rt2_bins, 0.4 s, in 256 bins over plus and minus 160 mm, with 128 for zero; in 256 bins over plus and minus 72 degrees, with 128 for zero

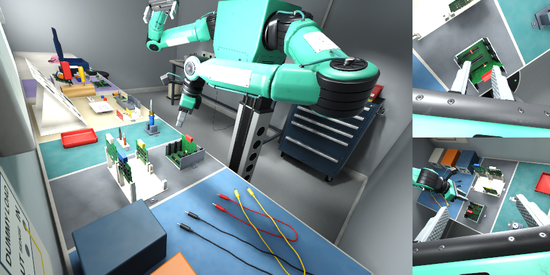R 445 -124 534, 45 62 -64, 67 -71 -23, 110. L 459 164 206, 13 -27 -95, -49 -85 17, 34. Camera 732 740 505, -50 -71 -49, -85 51 13

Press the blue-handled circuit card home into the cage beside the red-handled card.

0 128 128 128 128 128 128 0 176 149 140 127 135 200 176
